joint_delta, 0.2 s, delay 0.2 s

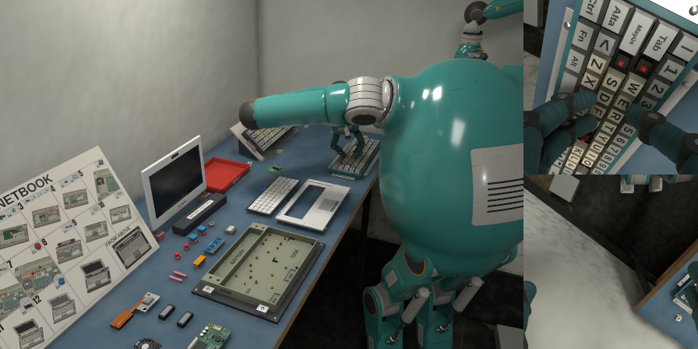R joints 18 141 22 134 -40 68 140, 290 -231 263, 0 0 -100, 0 100 0, 126, tips 0 -75 146, 12 74 147, -12 74 147. L joints 65 66 -52 138 -107 80 154, 341 130 53, 8 -25 -96, 34 91 -21, 23, tips 0 21 145, 12 -20 147, -12 -19 147. Torso joints 440. Base. Camera -949 759 710, 86 -21 -46, -25 -97 -2

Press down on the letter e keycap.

L505478491501485511519499t500501500i500500500m500500500 B500500500
